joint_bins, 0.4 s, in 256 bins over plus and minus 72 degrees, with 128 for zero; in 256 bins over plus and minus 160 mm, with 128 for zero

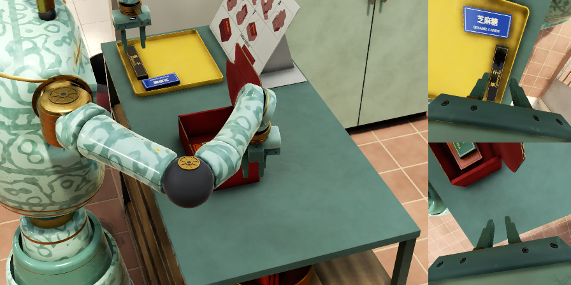R joints 97 60 -92 112 119 -96 3, 465 -264 166, 4 12 -99, 98 -21 1, 24. L joints 66 96 -78 113 109 -83 -47, 341 495 93, 0 -1 -100, -100 -1 0, 46. Torso joints 298. Base. Camera 42 -1409 1228, 22 75 -63, 96 -29 -2

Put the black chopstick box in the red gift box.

128 128 128 128 128 128 128 57 127 130 127 124 129 131 121 106 128 128 128 128
